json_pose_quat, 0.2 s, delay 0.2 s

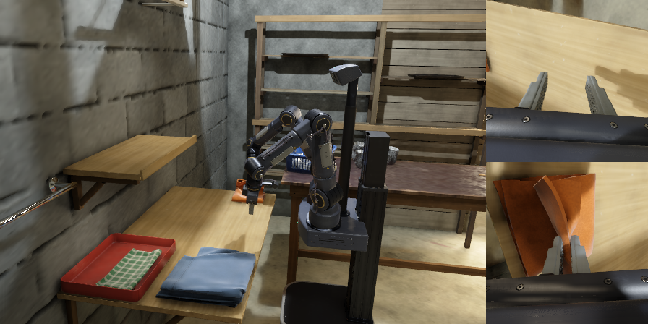R 453 -190 87, -2 56 -83, -2 83 56, 10. L 379 276 131, 10 -42 -90, -2 91 -42, 50. Base. Camera 172 1816 770, 15 -95 -27, -99 -17 2
{"right": {"position": [0.453, -0.190, 0.087], "rotation": [0.005, 0.011, -0.956, -0.293], "gripper": 0.010}, "left": {"position": [0.379, 0.276, 0.131], "rotation": [0.045, -0.020, 0.975, -0.214], "gripper": 0.050}, "base": [0.000, 0.000, 0.000]}

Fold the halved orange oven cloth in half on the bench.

{"right": {"position": [0.453, -0.199, 0.076], "gripper": 0.005}}
